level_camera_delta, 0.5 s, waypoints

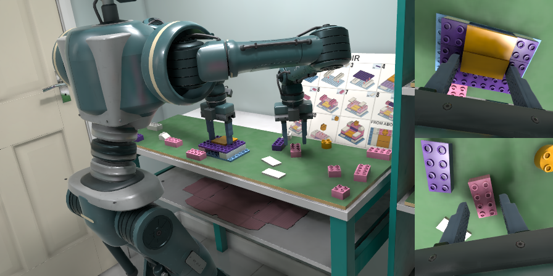R 215 475 1172, 0 100 -1, 99 0 -16, 45. L -14 468 1249, 0 100 1, 72 1 -70, 69. Base. Camera 531, -4 35 94, 99 12 0

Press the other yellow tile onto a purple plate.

R500500500 L500495500500500500479 B500500500
